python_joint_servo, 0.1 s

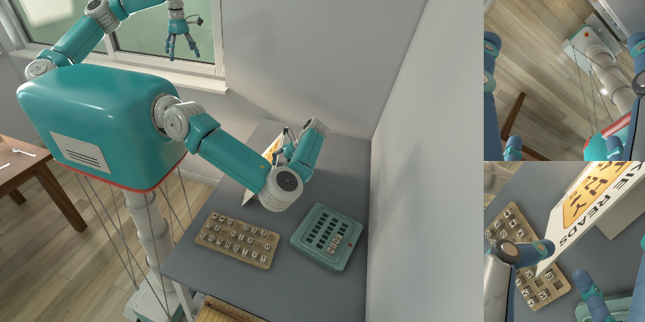R joints -19 66 20 102 98 -98 88, 255 -504 246, -4 49 -87, 5 -87 -49, 27, tips 0 -20 123, 94 0 111, 0 20 123, -96 0 109. L joints 115 24 -68 70 -67 104 -16, 419 -16 567, 0 0 -100, 0 -100 0, 126, tips 0 73 123, 73 0 123, 0 -73 123, -73 0 123. Torso joints 673. Base. Camera -476 -656 894, 70 30 -65, 39 -92 0
right.servo_j([-0.328, 1.149, 0.357, 1.786, 1.714, -1.711, 1.535])
right.gripper.move(0.027)
right.move_thumb(0.000, -0.020, 0.123)
right.move_index(0.094, 0.000, 0.111)
right.move_middle(0.000, 0.020, 0.123)
right.move_ring(-0.096, 0.000, 0.109)
left.servo_j([2.013, 0.425, -1.190, 1.213, -1.168, 1.815, -0.275])
left.gripper.move(0.126)
left.move_thumb(0.000, 0.073, 0.123)
left.move_index(0.073, 0.000, 0.123)
left.move_middle(0.000, -0.073, 0.123)
left.move_ring(-0.073, 0.000, 0.123)
torso.move(0.673)
base.move(0.000, 0.000, 0.000)

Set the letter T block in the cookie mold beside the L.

right.servo_j([-0.416, 1.167, 0.420, 1.818, 1.723, -1.722, 1.422])
right.move_index(0.097, 0.000, 0.108)
right.move_ring(-0.095, 0.000, 0.109)
left.servo_j([2.013, 0.426, -1.191, 1.216, -1.168, 1.814, -0.273])
